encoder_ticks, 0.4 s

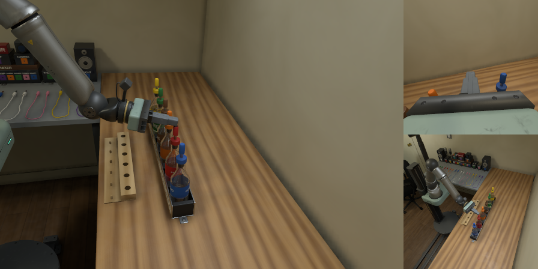R joints 22 28 9 123 0 -50 -4, 663 -147 249, 96 -22 -17, -22 -98 0, 0. Torso joints 511. Base. Camera 516 -839 655, 27 80 -53, 96 -27 9
2294,2364,2155,3445,2050,1474,1998,0,511,0,0,2048

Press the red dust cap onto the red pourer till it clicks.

2293,2381,2153,3445,2049,1458,1997,0,511,0,0,2048
